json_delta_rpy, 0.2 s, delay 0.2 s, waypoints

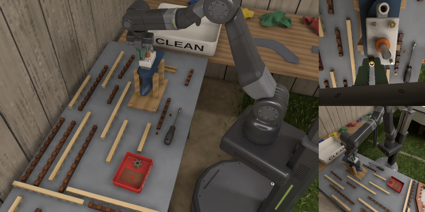R 637 98 264, 0 0 -100, -88 -48 0, 9. Base. Camera -104 867 1115, 43 -52 -74, -77 -64 0

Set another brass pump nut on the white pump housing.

{"arm": {"position": {"x": 0.1, "y": 0.4, "z": -1.7}, "rotation": {"roll": -0.1, "pitch": 0.1, "yaw": -54.3}, "grip": 0.00}, "base": {"forward": 0.2, "left": 0.6, "turn_left": 0.0}}
